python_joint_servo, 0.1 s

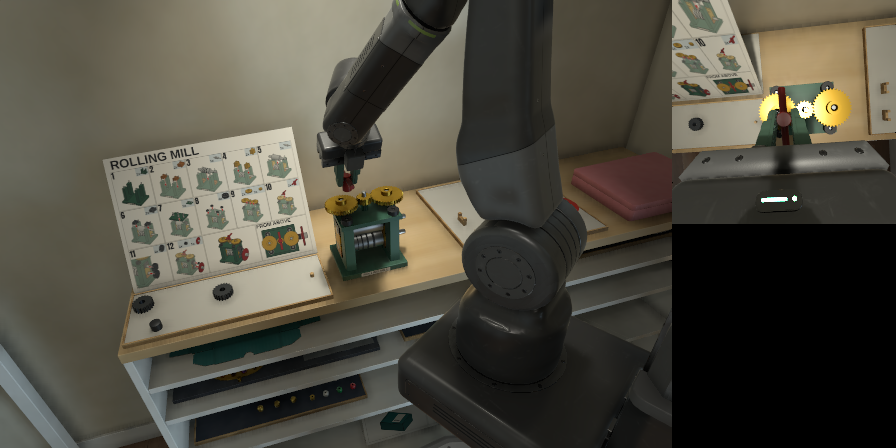R joints -4 18 121 -35 24 65, 455 -75 221, 36 -21 -91, -50 -86 0, 19. Torso joints 478. Camera -110 457 629, 63 -55 -55, -70 -71 -9
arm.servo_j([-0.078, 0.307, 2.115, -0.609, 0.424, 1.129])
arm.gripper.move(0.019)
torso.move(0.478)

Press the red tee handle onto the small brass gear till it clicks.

arm.servo_j([0.011, 0.304, 2.132, -0.597, 0.385, 1.039])
arm.gripper.move(0.000)
